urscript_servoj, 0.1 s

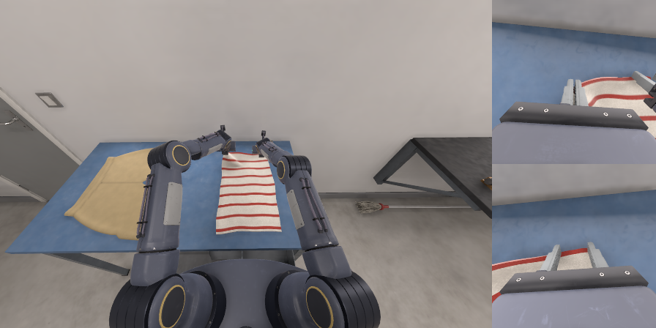R joints -9 86 -10 34 -28 27 26, 805 -97 224, 61 0 -79, 1 -100 0, 52. L joints -4 71 9 53 -55 35 40, 759 105 283, 55 0 -84, 0 -100 0, 3. Torso joints 593. Base. Camera 54 0 960, 66 -1 -75, -1 -100 0
servoj([-0.1581, 1.4930, -0.1818, 0.6014, -0.4942, 0.4717, 0.4513]) # right
rq_move(133) # right
servoj([-0.0761, 1.2370, 0.1548, 0.9194, -0.9632, 0.6062, 0.6920]) # left
rq_move(248) # left
set_torso([0.593])
set_base([0.000, 0.000, 0.0000])

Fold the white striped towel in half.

servoj([-0.1515, 1.5147, -0.1796, 0.5787, -0.4929, 0.4712, 0.4472]) # right
rq_move(252) # left
